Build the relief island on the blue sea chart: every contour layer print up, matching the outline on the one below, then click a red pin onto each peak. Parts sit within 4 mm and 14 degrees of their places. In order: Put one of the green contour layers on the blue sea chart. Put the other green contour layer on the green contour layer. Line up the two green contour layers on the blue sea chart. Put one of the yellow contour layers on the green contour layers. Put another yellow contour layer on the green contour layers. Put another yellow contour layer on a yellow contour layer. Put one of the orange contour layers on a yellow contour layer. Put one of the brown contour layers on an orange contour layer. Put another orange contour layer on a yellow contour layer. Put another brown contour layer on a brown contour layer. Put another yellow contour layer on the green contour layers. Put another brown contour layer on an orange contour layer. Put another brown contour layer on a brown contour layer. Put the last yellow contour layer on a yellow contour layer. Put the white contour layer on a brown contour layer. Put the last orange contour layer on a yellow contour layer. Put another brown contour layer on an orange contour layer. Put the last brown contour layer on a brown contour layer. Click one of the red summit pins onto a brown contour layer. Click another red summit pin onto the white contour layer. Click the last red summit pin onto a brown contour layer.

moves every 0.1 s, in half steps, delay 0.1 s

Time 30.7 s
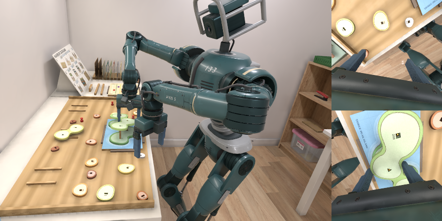C525 R473626478500600499401499485076e467543549 L501613410500600500567500574104e551546355

R508504502
hold
R504504500502500496500
R502504500502496498500
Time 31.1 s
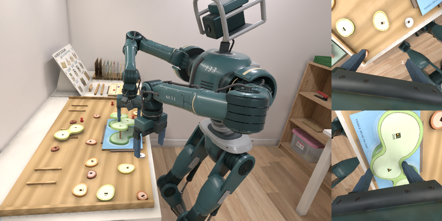C525 R473626478499600499401499485076e467543548 L501613410500600500567500574104e551546355

R502504500500494498500
R502504500500494498500
R502504500500498498500
R502504496
hold
R502504494
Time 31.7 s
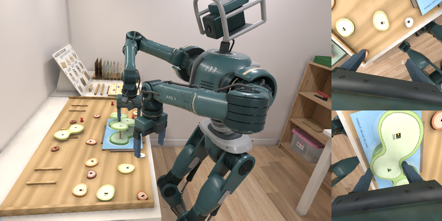C525 R473626478500600500401500484076e467543548 L501613410500600500567500574104e551546355

R500504492
hold
R498502492
R498502494498502498500
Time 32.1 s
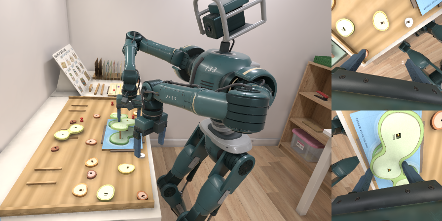C525 R473626478500600501401500484076e467543547 L501613410500600500567500574104e551546355

R498502496498506498500
R498504498498508500500
R498502500498510500500
R500502500500506498500
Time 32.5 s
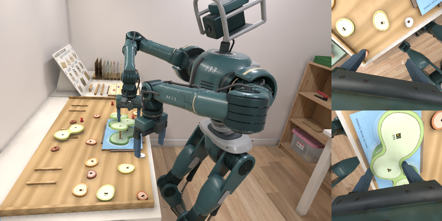C525 R473626478500600500401500485076e467543547 L501613410500600500567500574104e551546355

R498504500500498498500
R498504500500490500500
R498506500500486500500
R500504498500490500500
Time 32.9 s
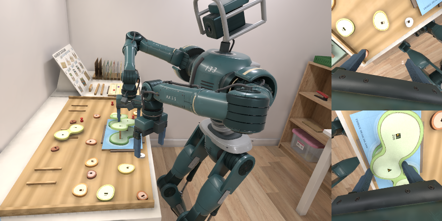C525 R473626478500600500401500484076e467544548 L501613410500600500567500574104e551546355

R500504498500500500500
R500504498500512500500
R500504500500518500500
R500502502500516498500
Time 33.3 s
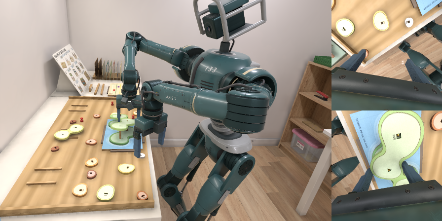C525 R473626478500600500401500485076e467544548 L501613410500600500567500574104e551546355

R498504504
R496504506
R496504510
R496506512
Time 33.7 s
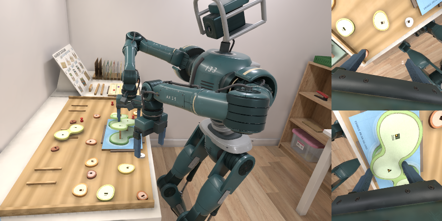C525 R473626477500600499401500489076e467544548 L501613410500600500567500574104e551546355

R498506510502506500500
R498504508504500500500
R500500506504492500500
R500498502502488500500
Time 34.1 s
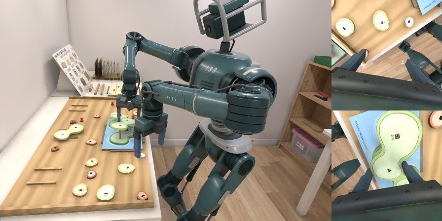C525 R473626478500600499401500489076e467544549 L501613410500600500567500574104e551546355

R500498498502490500500
R500502498502496500500
R500504498500504502500
R500504498500512502500
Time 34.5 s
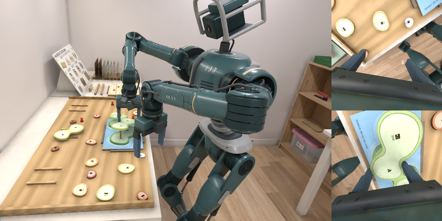C525 R473626478501600500401501485076e467544548 L501613410500600500567500574104e551546355

R502504498500512498500
R500504500
R500506502500502498500
R500506502500496498500
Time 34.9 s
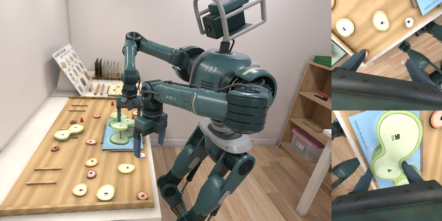C525 R473626478500600500401500488076e467544548 L501613410500600500567500574104e551546355

R500504502500490498500
R500504500500488498500
R502504500500494500500
R502504500500506500500
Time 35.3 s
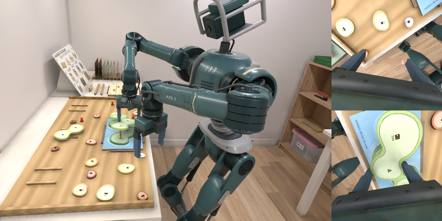C525 R473626478500600500401500485076e467544548 L501613410500600500567500574104e551546355

R502504500500512500500
hold
hold
R502502504
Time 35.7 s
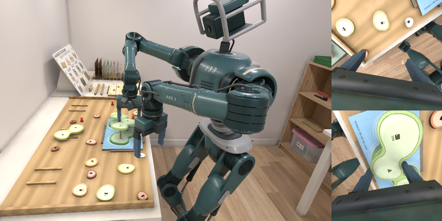C525 R473626478499600500401499488076e467544548 L501613410500600500567500574104e551546355

R502504504
R504504506
R506504506
R508504506
hold
R504504504502498496500
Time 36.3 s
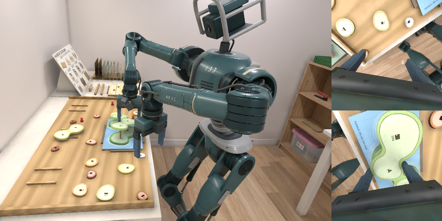C525 R473626478499600499401498488076e467544548 L501613410500600500567500574104e551546355

R502506504502492496500
R502508502502486496500
R502506502500488498500
R502506502500498498500
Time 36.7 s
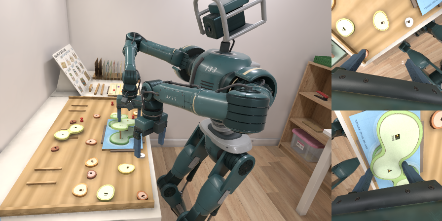C525 R473626478500600500401500486076e467545548 L501613410500600500567500574104e551546355

R502504500500510498500
R502504500502512498500
R502504500502510498500
R500504500500504498500
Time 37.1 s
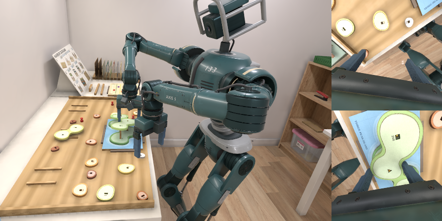C525 R473626478500600500401499488076e467545548 L501613410500600500567500574104e551546355

R500504500500498498500
R502504500500496498500
R504504500
hold
R504502496500496498500
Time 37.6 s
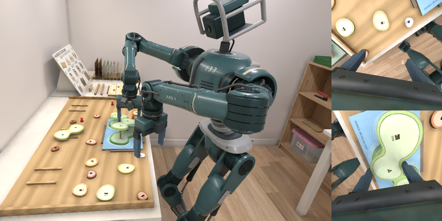C525 R473626478500600500401500488076e467545548 L501613410500600500567500574104e551546355

R506502496
R508504494
R508504492
R508502492
R504502494500500498500
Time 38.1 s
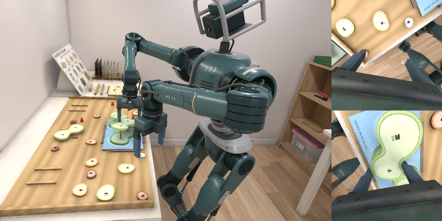C525 R473626477499600500401499487076e466545547 L501613410500600500567500574104e551546355

hold
R502500496498502498500
R500498498498504498500
R500496500498506498500
R500498502
